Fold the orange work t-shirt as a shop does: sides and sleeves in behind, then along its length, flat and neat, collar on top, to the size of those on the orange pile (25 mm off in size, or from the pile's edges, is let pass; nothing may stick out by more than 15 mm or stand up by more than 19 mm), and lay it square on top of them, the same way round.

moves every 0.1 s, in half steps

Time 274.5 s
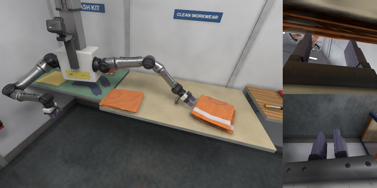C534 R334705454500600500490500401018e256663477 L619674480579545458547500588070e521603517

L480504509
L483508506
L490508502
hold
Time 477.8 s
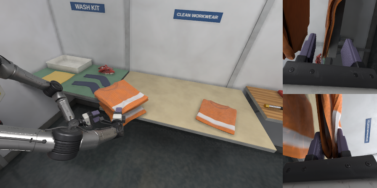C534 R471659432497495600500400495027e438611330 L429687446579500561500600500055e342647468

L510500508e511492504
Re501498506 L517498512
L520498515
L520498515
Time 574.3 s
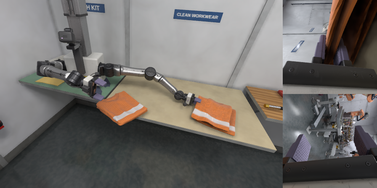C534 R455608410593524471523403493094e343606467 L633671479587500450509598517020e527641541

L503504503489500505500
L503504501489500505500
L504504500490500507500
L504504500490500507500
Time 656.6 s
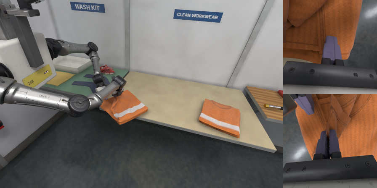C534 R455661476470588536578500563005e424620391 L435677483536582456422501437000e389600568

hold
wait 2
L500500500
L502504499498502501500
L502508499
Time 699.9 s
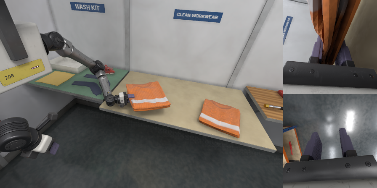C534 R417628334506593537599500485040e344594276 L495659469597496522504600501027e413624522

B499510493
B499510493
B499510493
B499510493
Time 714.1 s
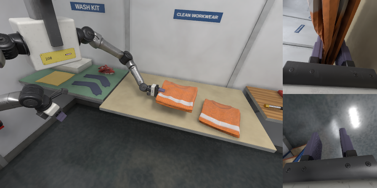C534 R405628379517593533589500455040e318594346 L557658490592498461502600499027e470613558

L539498508499510498500
L536498507499508498500
L535496508499508498500
L532496507499506498500
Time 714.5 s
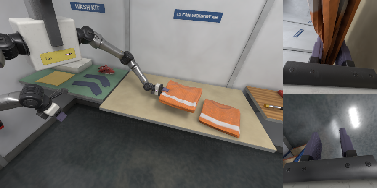C534 R405628379517593533589500455040e318594346 L566658492588498453502600499027e473611554

L528496507498506496500
L521498503498506496500
L512498503
hold
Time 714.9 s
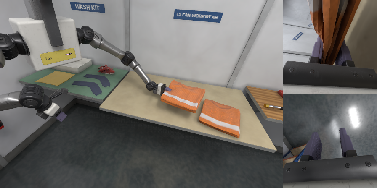C534 R405628379517593533589500455040e318594346 L571658494586498450502600499027e474611551

hold
hold
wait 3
L499498503 B500500499
L499498507499498498500 B500501497
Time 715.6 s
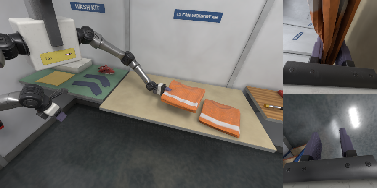C534 R405628379517593533589500454040e317594346 L571658494586498450502600499027e474611551

L500498509 B500501496
L501496511498498496500 B499501495
L499498512498498496500 B499502495
L496500515499498498500 B499503494
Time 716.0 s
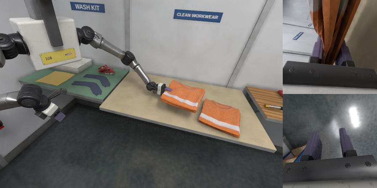C534 R403628378518593533588500453040e316594347 L570658493587498450502600499027e475610551

L499496518499496498500 B499503493
L498496521 B499503492
L498498519498498496500 B498503491
L497498521498496496500 B498503490
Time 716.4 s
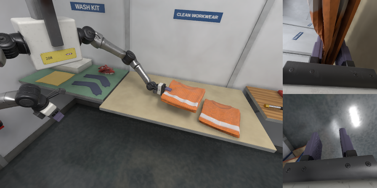C534 R401628379519593532587500451040e313594350 L571658494586498450502600499027e476610553

L496498524499494498500 B498503489
L498496525 B498504488
L497498528498496496500 B498505487
L498498529498494496500 B498504486
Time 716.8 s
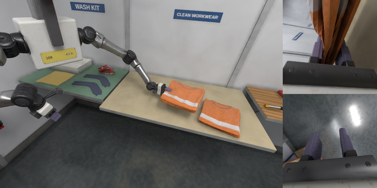C534 R398628379520593532585500448040e308594353 L571658493586498450502600499027e478609554

L495498533499494498500 B497504485
L495498533499494498500 B497505485
L496498535498494496500 B497506484
L499496536498494496500 B497506483
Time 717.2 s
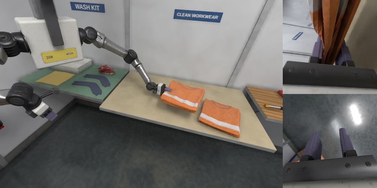C534 R393628380521593531583500444040e303594358 L571658493587498450502600499027e481608555

L497496537499494498500 B496506483
L495498537499492498500e500486520 B496506482
L495498542498492496500 B496506481
L499496540498494496500 B496506480
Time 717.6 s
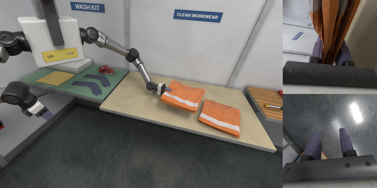C534 R388628381523593529580500439040e296594364 L571658493587498450502600499027e485605556

L495500542499494498500 B496506480
L496498544499492498500 B495506480
L497498546498492496500 B495507479
L498498547498492496500 B495507478
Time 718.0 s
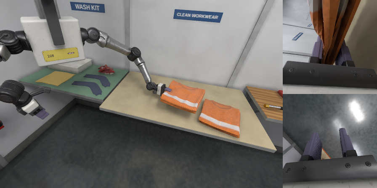C534 R382628382524593528576500435040e289594372 L570658492586498449502600499027e489602557

L498496545499490498500 B494507478
L497498546499490498500 B494507478
L496500548498492496500 B494507477
L498496549498492496500 B494507476
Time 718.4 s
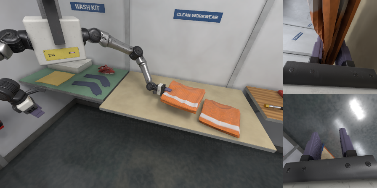C534 R375628385527593526571500430040e282594381 L570658492586498449502600498027e493599556

L500496548499490498500 B494507476
L500498548499490498500 B493507476
L498498549498492496500 B493507476
L497498552498492496500 B493508476
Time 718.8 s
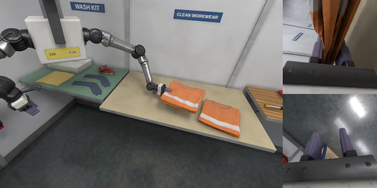C534 R367628388528593524566500424040e274594391 L570658491586498449502600498027e498596555

L501498550499490498500 B492507475
L501496550499490498500 B492506475
L497500550499490498500 B493507475
L500498548498490496500 B493507475
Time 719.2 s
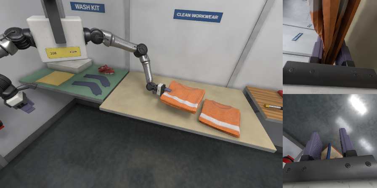C534 R359628392530593522560500420040e267594402 L570658491586498449501600499027e503592552

L505496548498490496500 B492506475
L502500552501490497500 B491506475
L499500551499492498500 B492506475
L503496549498492496500 B492506475
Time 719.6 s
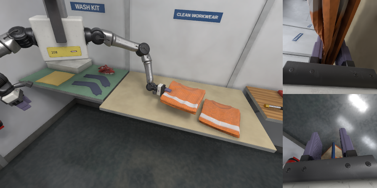C534 R352628397532593520553500415040e260594414 L570658491586498449502600499027e508589549

L506496548498490496500 B492506475
L503498549499490498500 B492506476
L503498549499490498500 B491505476
L504498547498490496500 B491505476
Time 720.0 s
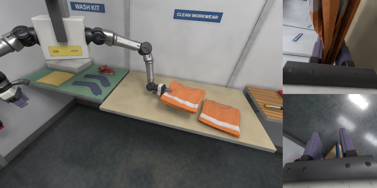C534 R345628403533593517547500412040e254594426 L570658490586498449502600499027e511585544

L502500547498492496500 B492505476
L506498546499492498500 B492505476
L506496546499492498500 B492504477
L506498546499490498500 B492504477
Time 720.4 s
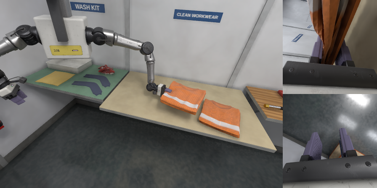C534 R337628408534593515540500408040e249594439 L570658489586498448502600498027e515583539

L503500545499490498500 B492504478
L506496541498492496500 B492504478
L506498541498492496500 B492504479
L508498541498492496500 B492503479
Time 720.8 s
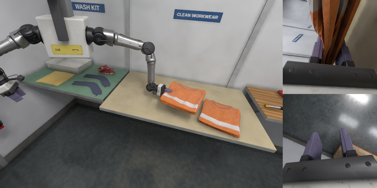C534 R331628414535593512534500406040e245594450 L570658489586498448502600498027e517581534

L505498540499492498500 B493503480
L505498540499492498500 B493503480
L510498537498492496500 B493502481
L508498536498494496500 B493502482
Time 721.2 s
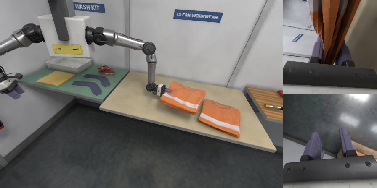C534 R325628420536593510528500404040e241594461 L570658489586497448502600498027e518580529

L503500536501494497500 B494502482
L506496532499494498500 B494502483
L507496530498494496500 B494502484
L507498530498494496500 B494502484
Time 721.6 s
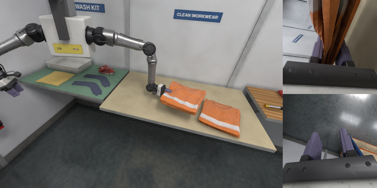C534 R320628425536593508523500403040e239594471 L569658488585498448502600499027e519579524

L505500531499494498500 B495502485
L506498528499494498500 B495501486
L506498523498494496500 B495501487
L504500522498496496500 B496501488
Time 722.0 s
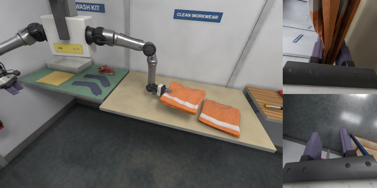C534 R317628429537593507519500402040e237594479 L569658488585498448502600499027e519579521

L506498523499496498500 B496501489
L505496520499496498500 B496501490
L504498518499496498500 B497501490
L504500518 B497501491
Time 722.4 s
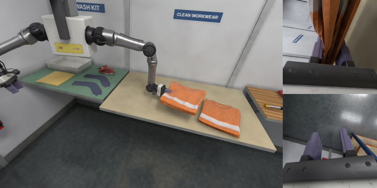C534 R313628433537593506516500401040e236594484 L569658488585498448502600499027e519578518

L504498514498498496500 B497500492
L504496514498496496500 B498500494
L503498512 B498501495
L505498506 B498500495
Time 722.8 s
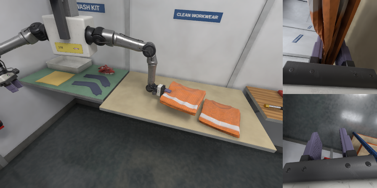C534 R311628435537593505514500401040e235594488 L569658488585498448502600499027e519578516

L503498507 B498500496
L499500507499498498500 B499501497
hold
L504496498
